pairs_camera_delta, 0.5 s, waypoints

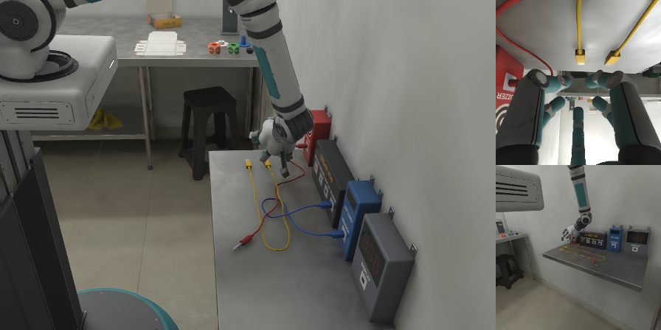R 64 -60 1236, -17 15 97, -66 -75 0, 45, tips 0 -31 146, 29 -10 147, 18 25 147, -18 24 147, -29 -9 147. Camera 1511, 4 -83 -55

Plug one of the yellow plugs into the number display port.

position x=-6 y=+37 z=+34 rotation rx=+0.4 ry=-3.7 rz=-1.6 grip=+1 index index_x=+0 index_y=-1 index_z=+0 middle middle_x=-1 middle_y=-1 middle_z=+0 ring ring_x=+1 ring_y=-1 ring_z=+0 little little_x=+0 little_y=+0 little_z=+0
